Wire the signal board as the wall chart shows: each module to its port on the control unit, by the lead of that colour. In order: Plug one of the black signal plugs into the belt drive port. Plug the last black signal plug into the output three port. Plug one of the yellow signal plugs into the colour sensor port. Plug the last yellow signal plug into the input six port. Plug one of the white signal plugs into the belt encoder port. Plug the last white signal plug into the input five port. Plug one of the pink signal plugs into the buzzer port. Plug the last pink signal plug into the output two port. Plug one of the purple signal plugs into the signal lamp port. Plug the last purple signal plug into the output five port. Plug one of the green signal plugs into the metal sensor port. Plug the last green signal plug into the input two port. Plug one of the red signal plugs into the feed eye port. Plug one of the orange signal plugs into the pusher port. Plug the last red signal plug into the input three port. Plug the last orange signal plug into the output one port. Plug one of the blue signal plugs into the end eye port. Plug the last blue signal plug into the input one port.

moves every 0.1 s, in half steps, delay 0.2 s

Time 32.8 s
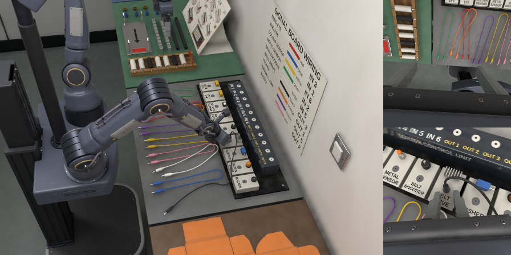C547 R546812523544582536564499423023e478703471 L483737606500600500521500402110e405684595

R458470448473498529500
R458476446473498529500
R457478444473496529500e492492488
R458482440473496529500
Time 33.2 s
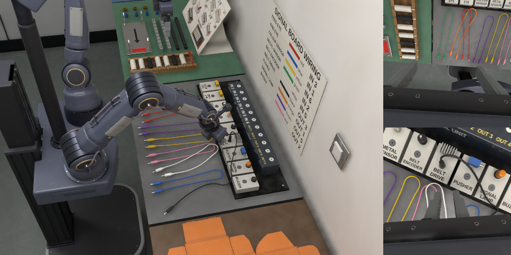C547 R538806515528594521566498425023e473699469 L483737606500600500521500402110e405685595

R458486440473498529500
R460492440473498529500
R462494441474496527500
R462498439471496529500
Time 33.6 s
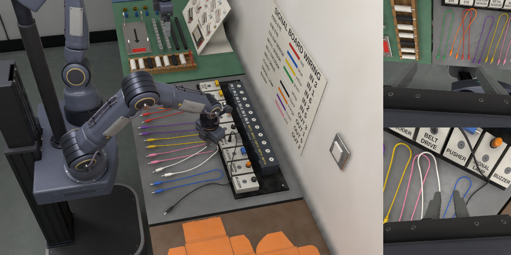C547 R529802502507600503568498427023e471697467 L483737606500600500521500402110e405684595

R460500438471498529500
R462504441473498529500
R462506439473498529500
R464512439474496527500
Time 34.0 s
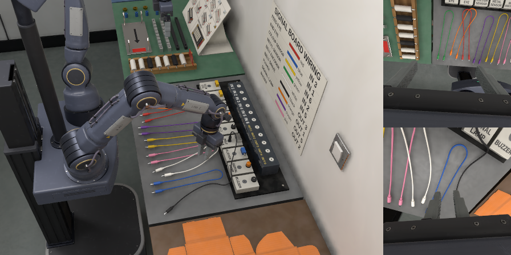C547 R520802488484597481570498429023e474700469 L483737606500600500521500402110e405684595

R464514441474496527500
R465518443474498527500
R465524445473498529500
R469524453476498526500
